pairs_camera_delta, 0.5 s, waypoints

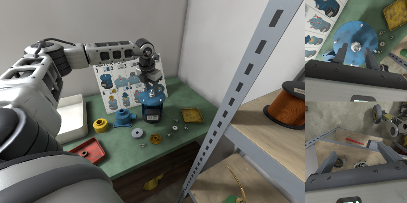R 338 616 -9, 0 78 63, -78 -39 49, 110. L -4 -56 601, 13 67 73, 74 42 -52, 46. Base. Head 39 39. Camera 520, 0 -78 -63

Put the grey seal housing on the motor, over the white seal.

L: position x=-31 y=+30 z=-48 rotation rx=-4.0 ry=-10.6 rz=-8.0 | base forward=+0 left=+0 turn_left=+0.0
